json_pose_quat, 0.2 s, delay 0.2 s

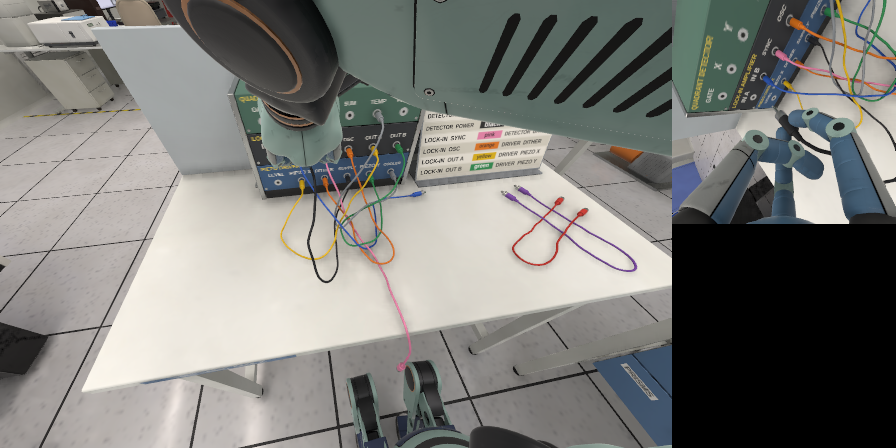R 413 199 1094, 69 0 -72, -72 0 -69, 20, tips 0 28 102, 12 8 146, -11 6 145. Base. Head -9 49. Camera 96 198 1276, 65 -10 -75, -15 -99 0
{"arm": {"position": [0.413, 0.199, 1.094], "rotation": [0.262, -0.654, 0.658, -0.264], "gripper": 0.020, "thumb": [0.000, 0.028, 0.102], "index": [0.012, 0.008, 0.146], "middle": [-0.011, 0.006, 0.145]}, "base": [0.000, 0.000, 0.000], "head": [-0.150, 0.851]}

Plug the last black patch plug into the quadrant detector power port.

{"arm": {"gripper": 0.005, "index": [-0.003, 0.004, 0.139], "middle": [0.004, 0.005, 0.138]}, "base": [0.000, -0.064, 0.000], "head": [-0.153, 0.851]}
